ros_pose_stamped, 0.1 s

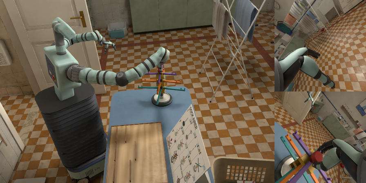R 568 -437 264, -1 0 -100, 51 86 -1, 28, tips 10 18 104, 20 59 105, 5 58 105. L 505 240 150, 0 0 -100, -100 0 0, 81, tips 13 10 103, 18 -89 104, 3 -90 105. Base. Camera -260 -1679 1256, 36 71 -61, 85 -52 -10
right_pose: {position: {x: 0.5677, y: -0.4366, z: 0.2642}, orientation: {x: -0.266, y: -0.964, z: 0.003, w: 0.004}}
right_gripper: {position: 0.0283}
right_thumb: {thumb_x: 0.0101, thumb_y: 0.0178, thumb_z: 0.1042}
right_index: {index_x: 0.0204, index_y: 0.0592, index_z: 0.1048}
right_middle: {middle_x: 0.0052, middle_y: 0.0582, middle_z: 0.1047}
left_pose: {position: {x: 0.5051, y: 0.2400, z: 0.1501}, orientation: {x: 0.707, y: -0.707, z: -0.001, w: 0.001}}
left_gripper: {position: 0.0806}
left_thumb: {thumb_x: 0.0127, thumb_y: 0.0103, thumb_z: 0.1033}
left_index: {index_x: 0.0178, index_y: -0.0890, index_z: 0.1043}
left_middle: {middle_x: 0.0035, middle_y: -0.0895, middle_z: 0.1052}
base: {forward: 0.0000, left: 0.0000, turn_left: 0.000}

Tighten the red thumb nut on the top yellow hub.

right_pose: {position: {x: 0.5674, y: -0.4359, z: 0.2642}, orientation: {x: -0.472, y: -0.881, z: 0.000, w: 0.001}}
right_gripper: {position: 0.0143}
right_thumb: {thumb_x: 0.0152, thumb_y: 0.0278, thumb_z: 0.1027}
right_index: {index_x: 0.0194, index_y: 0.0567, index_z: 0.1044}
right_middle: {middle_x: 0.0052, middle_y: 0.0557, middle_z: 0.1042}
left_pose: {position: {x: 0.5053, y: 0.2405, z: 0.1502}, orientation: {x: 0.707, y: -0.707, z: 0.000, w: 0.002}}
base: {forward: 0.0000, left: 0.0001, turn_left: 0.000}
